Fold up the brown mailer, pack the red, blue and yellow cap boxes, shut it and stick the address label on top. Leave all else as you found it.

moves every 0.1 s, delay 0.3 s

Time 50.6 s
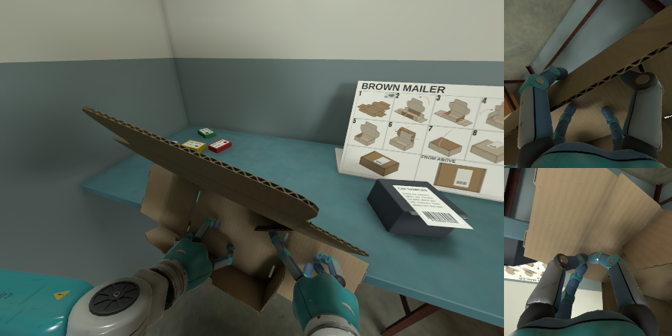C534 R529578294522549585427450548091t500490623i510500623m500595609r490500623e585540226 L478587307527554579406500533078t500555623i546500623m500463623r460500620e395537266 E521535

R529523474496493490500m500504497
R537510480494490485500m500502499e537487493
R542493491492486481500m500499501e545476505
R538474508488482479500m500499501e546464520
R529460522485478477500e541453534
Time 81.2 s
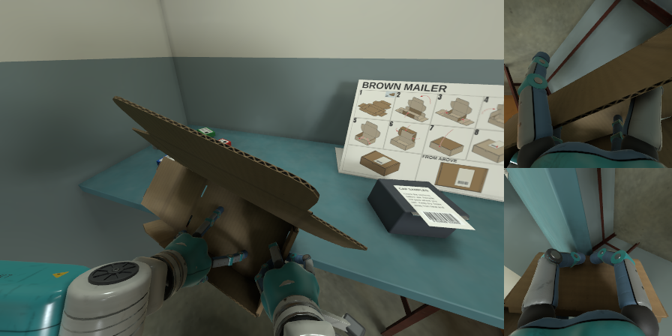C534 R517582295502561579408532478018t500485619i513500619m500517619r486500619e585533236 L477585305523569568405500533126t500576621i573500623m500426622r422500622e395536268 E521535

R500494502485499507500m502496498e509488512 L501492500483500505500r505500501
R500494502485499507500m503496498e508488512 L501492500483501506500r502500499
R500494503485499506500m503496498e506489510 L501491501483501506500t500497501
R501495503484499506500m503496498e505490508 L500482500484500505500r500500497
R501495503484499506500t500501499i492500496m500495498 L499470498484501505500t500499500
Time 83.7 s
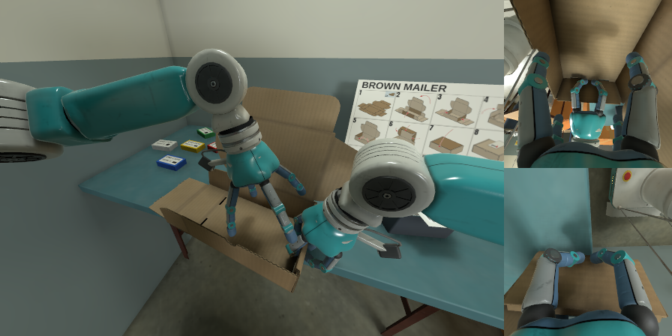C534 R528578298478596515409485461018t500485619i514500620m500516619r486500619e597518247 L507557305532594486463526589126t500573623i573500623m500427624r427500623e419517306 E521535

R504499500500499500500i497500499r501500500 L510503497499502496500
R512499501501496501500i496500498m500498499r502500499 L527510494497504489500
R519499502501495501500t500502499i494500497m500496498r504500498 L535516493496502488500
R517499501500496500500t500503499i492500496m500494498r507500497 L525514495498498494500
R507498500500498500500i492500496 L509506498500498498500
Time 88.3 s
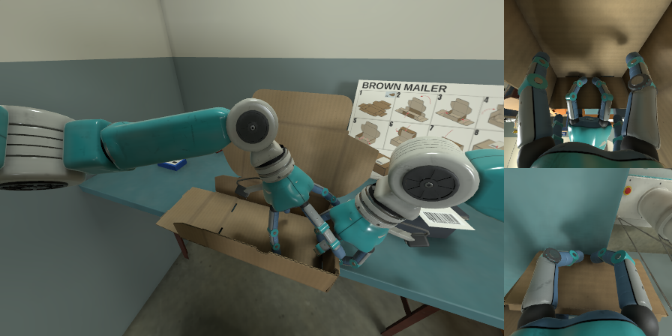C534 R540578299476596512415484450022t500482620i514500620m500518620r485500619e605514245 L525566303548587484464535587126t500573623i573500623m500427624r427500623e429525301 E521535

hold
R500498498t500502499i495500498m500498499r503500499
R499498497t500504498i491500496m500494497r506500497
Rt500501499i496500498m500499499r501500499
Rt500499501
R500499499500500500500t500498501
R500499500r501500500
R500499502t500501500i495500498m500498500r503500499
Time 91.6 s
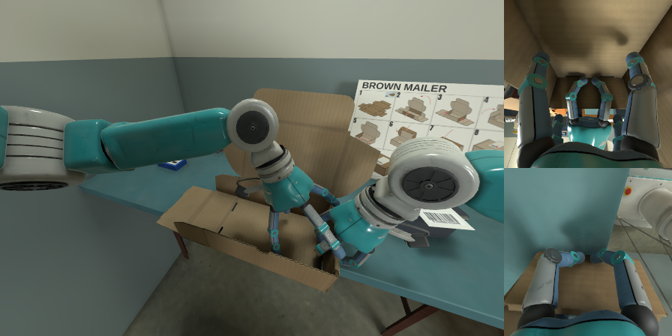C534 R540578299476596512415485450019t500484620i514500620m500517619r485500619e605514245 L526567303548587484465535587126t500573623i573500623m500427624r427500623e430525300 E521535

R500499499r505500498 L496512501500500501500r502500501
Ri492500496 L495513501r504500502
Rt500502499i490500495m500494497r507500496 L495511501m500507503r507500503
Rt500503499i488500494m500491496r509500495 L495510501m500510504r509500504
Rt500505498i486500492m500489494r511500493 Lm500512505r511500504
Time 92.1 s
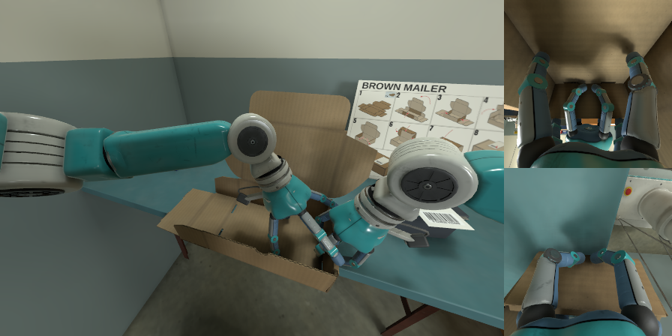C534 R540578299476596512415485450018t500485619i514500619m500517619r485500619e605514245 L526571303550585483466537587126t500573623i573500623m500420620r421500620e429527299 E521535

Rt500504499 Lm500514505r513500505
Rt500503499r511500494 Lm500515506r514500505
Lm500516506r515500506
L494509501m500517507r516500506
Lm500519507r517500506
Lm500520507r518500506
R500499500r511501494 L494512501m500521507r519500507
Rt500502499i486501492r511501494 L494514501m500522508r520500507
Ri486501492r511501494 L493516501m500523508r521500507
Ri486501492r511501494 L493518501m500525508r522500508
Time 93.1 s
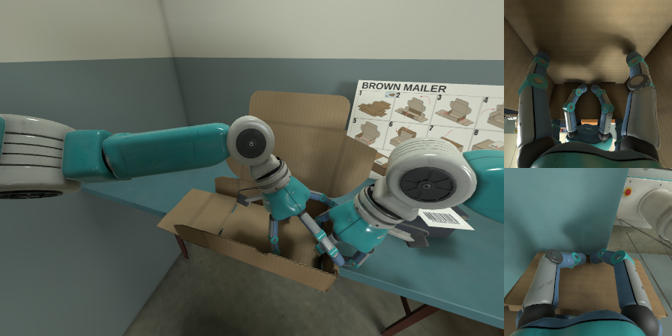C534 R540578299477596512414486450016t500487618i514500619m500516619r486500619e605514245 L526571303551584483467537587126t500573623i573500623m500421620r422500620e429527299 E521535

Ri485501492r511501494 Lm500527509r523500508
Ri485501492r511501494 Lm500528509r525500508
Ri485501492r511501494 Lm500529509r526500508
Ri486501492r511501494 Lm500531509r527500508
Ri486501492r511501494 Lm500532509r528500509
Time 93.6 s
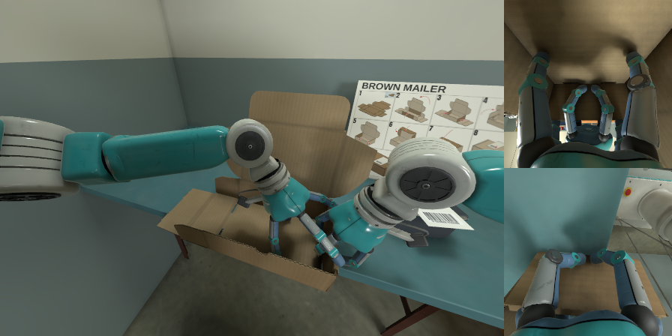C534 R540578299477597512415486450016t500487618i513500620m500516619r486500619e605514245 L527572303553583483468539586126t500573623i573500623m500421620r422500621e428527298 E521535

R500500500i485501491r511501493 L493518501m500533509r529500509
Ri485501491r511501493 L493520501m500534509r530500509
Ri485501491r511501493 L492521501m500536509r531500508
Ri486501491r511502493 L492522501m500537509r532500508
Ri486502491r511502493 L492522502m500538509r533500508
Ri486502491r511502493 Lm500539509r534500508
Ri486502491r511502493 Lm500540509r534500508
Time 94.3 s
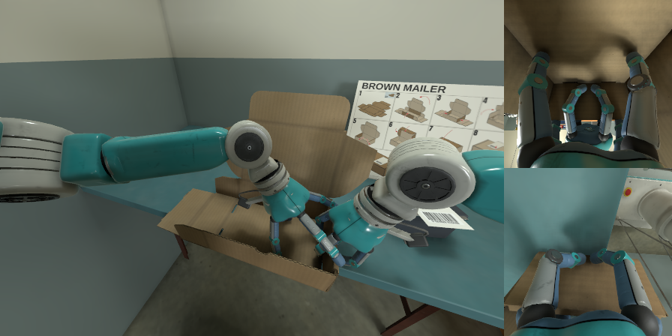C534 R540578299477597512415486450016t500487618i513500619m500516619r486500619e605514245 L527572303554582483468539586126t500573623i573500623m500421620r423500621e428528298 E521535

Ri486502492r511502494 Lm500541509r535500508
Ri486502492r511502494 L489519502i499500500m500542508
Ri486502492r511502494 L490512502502499508500m500542508r536500508
Rt500501499i486502491m501489494r511502493 L490504502502499509500m500543508
Ri486502491m501489494r512502493 L492495502502500509500r535500507
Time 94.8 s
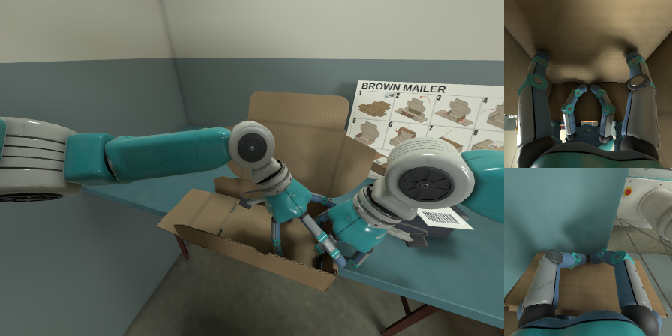C534 R540578299477596512415486450016t500487618i513500619m500516619r486500619e605514246 L528572303553583482468539586126t500573623i573500623m500423621r424500622e429527298 E521535

Ri486502492m501489494r512502493 L494489502503500508500m500538505
Ri486502492r512502493 L493492503503500506500m500532503r526500503
Rt500501500i486502492r512502493 L491499504502500505500m500524502r518500502
Ri486502492r512502493 L491507504m500518501r512500501
Ri486502492r512502493 L491512504m500514501r508500501
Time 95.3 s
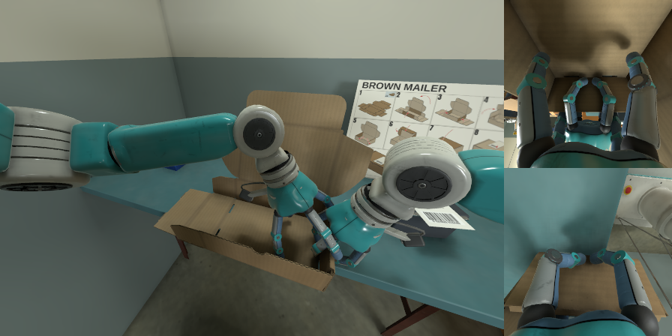C534 R539578299476596512415485450016t500487618i513500619m500516619r486500619e604515245 L527567302546587484465534587116t500573623i572500623m500443628r443500628e432525301 E521535

Ri486503492r512503493 L490515504m500511501r505500500
Ri486503492m501489494r512503493 L490516504501499504500m500510501r503500500
Ri486503492m501489494r512503493 Lm500509501r501500500
Ri486503492r512503493 Lm500508501r501500500
Ri487503492r512503492 Lm500507501r500500501
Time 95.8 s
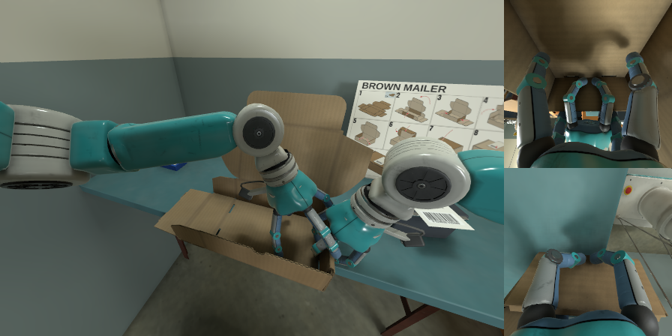C534 R539578300476596512415485450016t500487619i513500619m500516619r486500619e604515246 L527568303547587484465534587121t500573623i572500623m500438627r439500627e431525301 E521535

Ri487503492r512503492 Lm500507502r500500501
Ri487503492r512503492 L492508502m500507502r500500501
Ri487503492r512503493 L496502500m500507502r502500500
Ri487503492r512503493 L499496499m500507502r502500500
Ri487503492r512503493 L499491499502501504500m500505502
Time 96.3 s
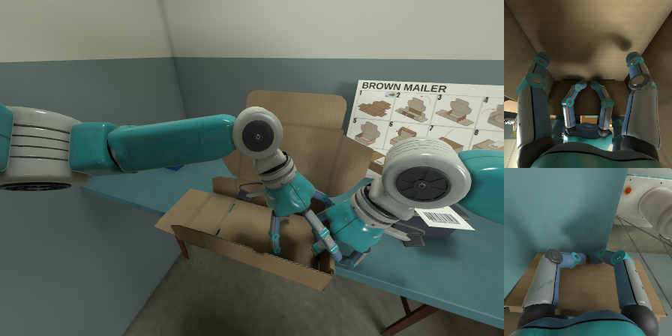C534 R539578299476596512415485450016t500487619i513500619m500516619r486500619e604515246 L526569303546588485464534587126t500573623i572500623m500432625r430500625e431525301 E521535

Ri487503493r512503493 L498489499m500503501r501500500
Ri487503492r511503493 L496493501501500503500m500501501r499500500
Ri487503492r511503494 L495496502501500502500m500497499r497500499
Ri487503493r510503495 L496498501m500493498r497500499
Rt500499500i489503494m501492496r508503496 Lm500493497
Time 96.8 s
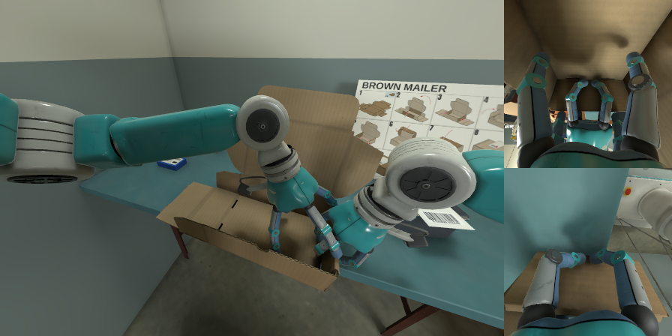C534 R540578299476596512415485450016t500486619i513500619m500515618r487500618e605514245 L525566303541590486462531587124t500573623i572500623m500435626r431500624e433523302 E521535

Rt500498501i491503495m501494497r506503497 Lr498500499
Rt500497502i493503497m501496498r504503498
Ri493503497m501495498r504503498
Rt500499501i493503497m501495498r504503498
Ri494503497m501495498r504503498
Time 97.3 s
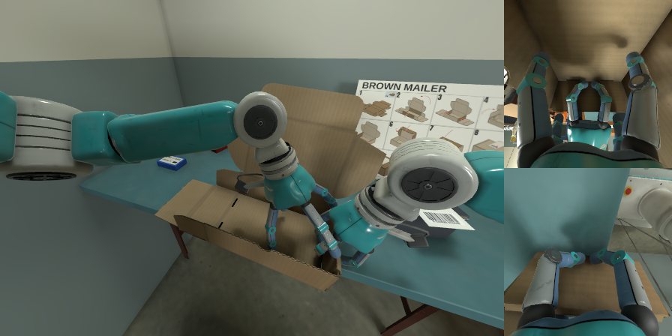C534 R540578299476596512415485450019t500484620i513500619m500516618r486500618e605514245 L524566303540590486462530588126t500573623i572500623m500428623r427500623e432523303 E521535

Rt500501498m500498499r502500499
Rt500501499i496500498m500499500r501500500
Rt500500499i497500499m500500501
Rt500499500r501500500
Ri498500499m500501500r501500500
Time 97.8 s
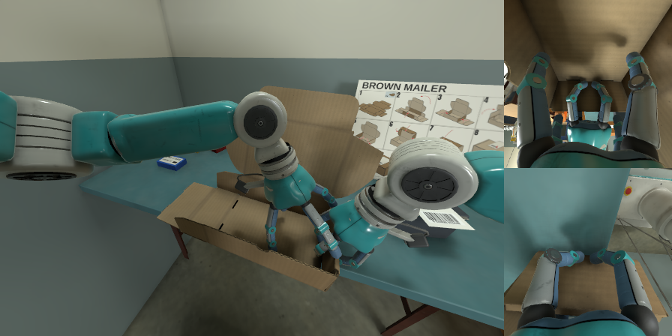C534 R540578299476596512415485450019t500484619i513500619m500516619r486500619e605514245 L524566303540590486462530588126t500573623i572500623m500428623r427500623e432523303 E521535

Rt500499501r499500500
Rt500499501 L500500499
Ri499500500 L500503499
L500506499
L500504499
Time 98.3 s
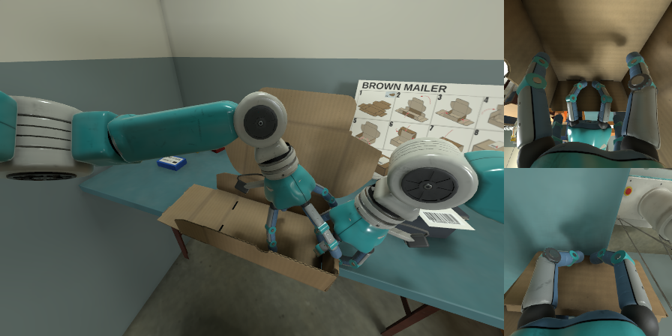C534 R540578299476596512415485450023t500482620i513500619m500518620r484500619e605514245 L524566303541590486462530588126t500573623i572500623m500428623r427500623e432523303 E521535

hold
Rt500503499i495500499m500496499r504500499
hold
Rt500502500m500497500 L500503500
L499507500
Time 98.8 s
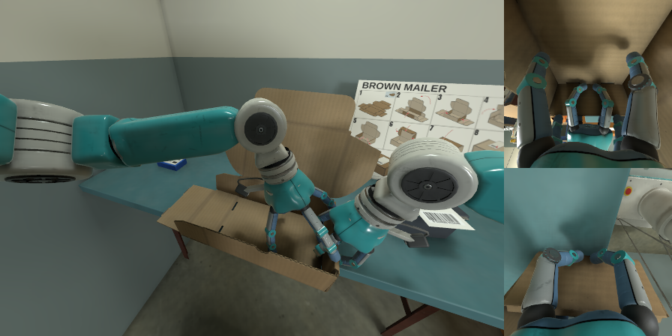C534 R540578299476596512415485450021t500484620i513500619m500518619r485500619e605514245 L524568303541590486462530588126t500573623i572500623m500427623r427500623e432523302 E521535

L499510500m500501501
R499499500 L498512500r501500501
R499499500r502500500 L498512499m500505503r503500502
Rt500503499i494500498m500496499r504500499 L499511499m500508504
L500510498m500511505r502500501
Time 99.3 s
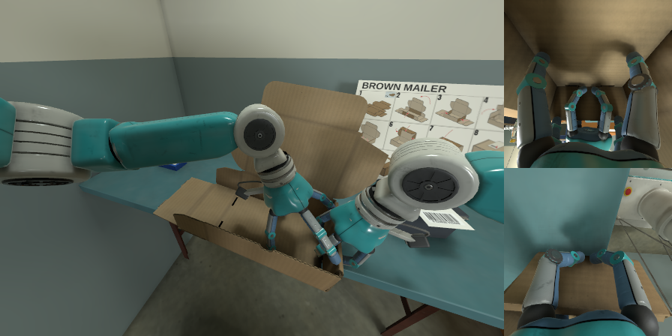C534 R540578299476596512415485450019t500484620i513500620m500517620r485500619e606514245 L524571304542590486463531587126t500572624i572500623m500421620r426500623e431524301 E521535

Rt500502500 Lt500503499m500513506
Lm500515506r501500500
Rr505500498 L502508497502500503500t500504498m500517507
L501508497t500504498m500518507
L499506498501500501500t500505498m500520507
Rm500496498 L497503499500499499500m500521507
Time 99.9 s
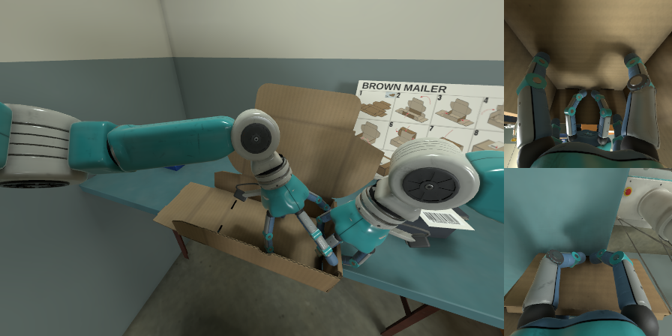C534 R541578299476596512415485450017t500486620i512500620m500517620r485500620e606514245 L524571304542589485464532587126t500571624i572500623m500420620r428500624e431524301 E521535

L499495499501499498500m500522508r499500500
L502487499501500499500t500501500m500521507
Rt500500499i495500499m500497499r504500499 L506486498500500498500t500498501m500499500
Rt500501499i494500497m500496498r505500498 L507491497500500498500m500490497
Rt500501500i495500498m500497499r504500499 L505495498t500498501m500488496
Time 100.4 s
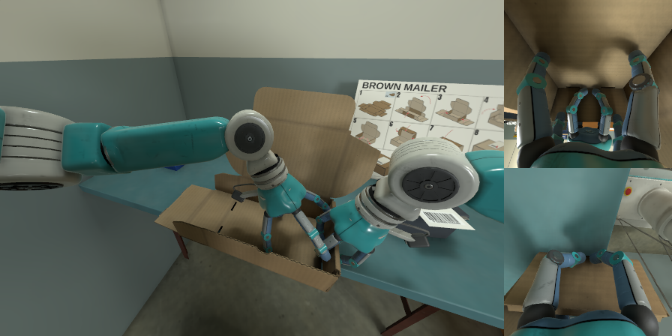C534 R540578299476596512415485450017t500486621i513500620m500517620r485500620e605514245 L524568303546587484465535587122t500575622i572500623m500440627r427500623e429524301 E521535

Ri494500497m500496498r505501498
Rt500500501i495501498r504501498
Rt500501499i494501497r505501497
Rr505501497 L500499499
Ri493501497 L501501499
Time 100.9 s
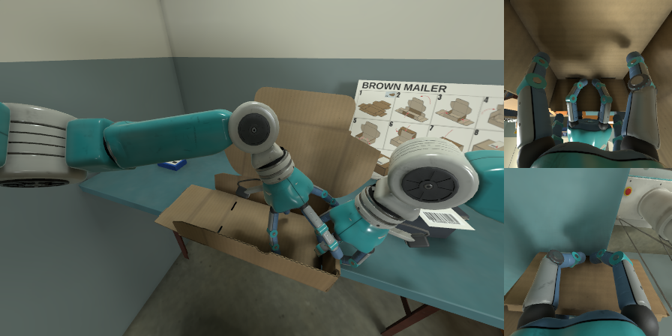C534 R540578299476596512415485450017t500486620i513500621m500517621r486500620e605514245 L526567303547587484465535587126t500573623i572500623m500428623r427500623e430524301 E521535

Rt500498501i497501499m500499500r501501500 L501504499
Rt500499501i496501499m500498499r503501499 L500507499
Rt500501500i495501498m500497499r504501498 L499509500
Rt500502499i494501497m500495498r505501497 L497510500r501500500
Rt500501500i495501498m500497499r504501498 L496512500
Rt500499500i497501499m500499499r502501499 L496513500m500504502r504500501
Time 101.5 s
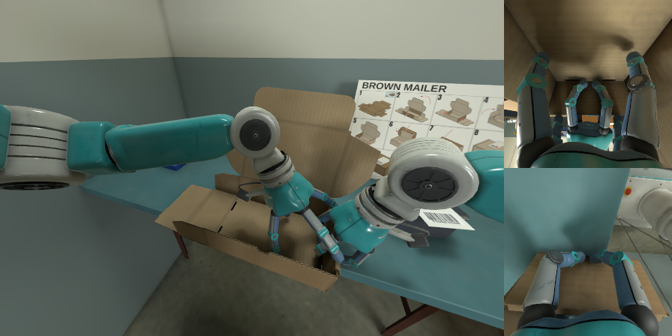C534 R540578299476596512415485450019t500485621i513500621m500517621r485500621e605514245 L526569303548586484466535587126t500573623i572500623m500426622r425500623e430525300 E521535

Ri497501499r502501499 L495513500m500507503r507500503
Ri496501499m500497499r503501499 L495512500m500509504r509500504
Rt500501500i495500498 Lm500512505r511500505
Rt500502499i494500497m500495498r505500498 Lm500513506r513500505
Lm500515507r514500506
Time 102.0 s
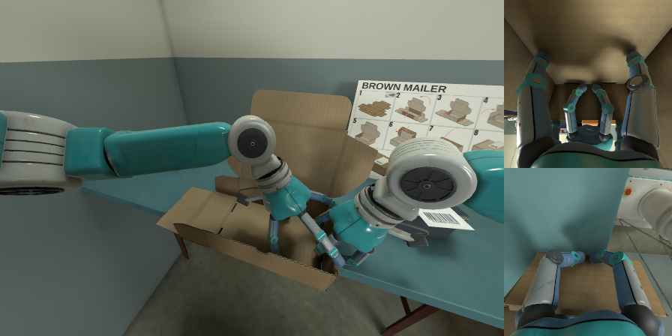C534 R540578299477596512415486450020t500485621i513500621m500518621r485500621e605514245 L526571303550585483467537587126t500573623i572500623m500420619r420500620e429526299 E521535

Lm500516507r515500506
R500499500500500499500 L495506500m500518507r517500507
R500499500499500497500 L495502500502499506500m500519507r518500507
R500498500499500496500 L496498500502500507500m500520507r518500507
R500498500499500497500t500500501i495500498m500498499r503500498 L497494500502500507500m500520507r518500507
Rt500501500i495500498m500496499r504500498 L497493500502500506500m500519506r517500506
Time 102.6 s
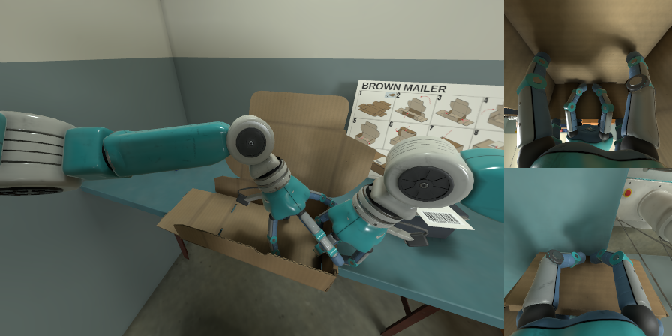C534 R540578299479597511414487450018t500486620i513500620m500517621r485500621e604514246 L526570303549585484466536587126t500573623i572500623m500422621r423500621e429526300 E521535

R501498500500500499500m500496498r505500497 L497494500502500505500r515500504
Ri495500498 L497499501501500504500r511500503
L497505501501500503500m500508502r507500502
Rr505500498 L496509501501500503500m500506502r505500501
L494511501m500505502r504500501
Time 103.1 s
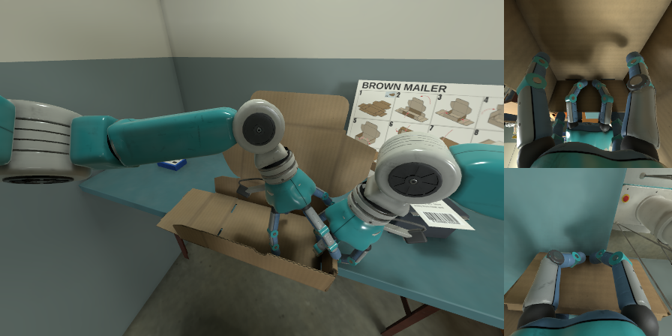C534 R540578299483598510414490451018t500486621i512500621m500517621r485500620e603513248 L526567303543589485464532588125t500573623i572500623m500434626r435500626e432523302 E521535

L494513501500499504500m500505502r503500501
L494513501m500505502r503500501
Rr506500497 Lr503500501
Rr505500497 L495512501501500505500m500505502r503500501
Lm500506502r503500501
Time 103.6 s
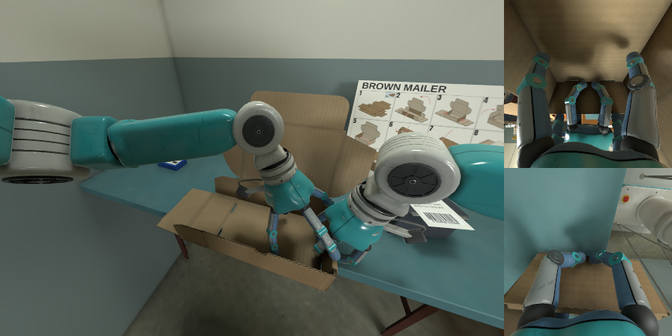C534 R540578299483598510414490451018t500486621i512500621m500517621r485500621e603513248 L525568303544589485464532588126t500573623i572500623m500429624r430500624e431524302 E521535

L495511499m500506502
L495511499r504500502
Rr505500498 L495513500m500507502r504500502
L495515500
L495516499
L494516499502500506500m500510504
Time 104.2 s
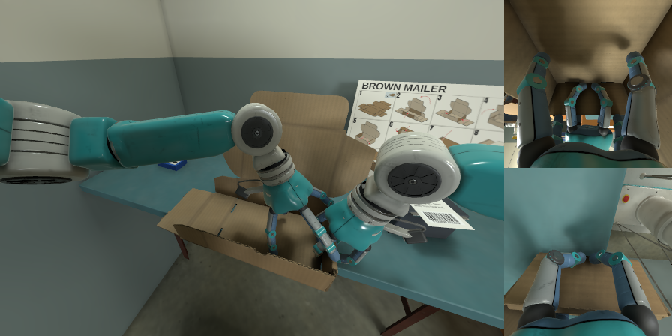C534 R540578299483598510414490451018t500486620i512500621m500517621r485500621e603513248 L525569304544589485464532588126t500573623i572500623m500427623r427500623e431524302 E521535

L494516500m500512505r509500504
Lm500514505r511500504
Lm500516506r513500505
Lm500518507r514500505
Lm500519507r515500506
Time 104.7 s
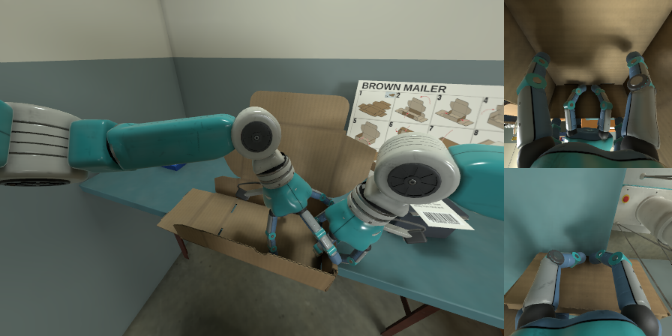C534 R540578299483598510414490451018t500486620i511500620m500517621r485500621e603513248 L525570304544588486464532588126t500573623i572500623m500421620r422500621e431524302 E521535

L493516500m500520508r516500506
L492518500501500508500m500522508r517500506
L491520501m500523508r518500507
L490522501502499509500m500525508r520500507
Lm500526509r521500508
Lm500528509r523500508
R501498500 L491521501502500509500m500530509r524500508
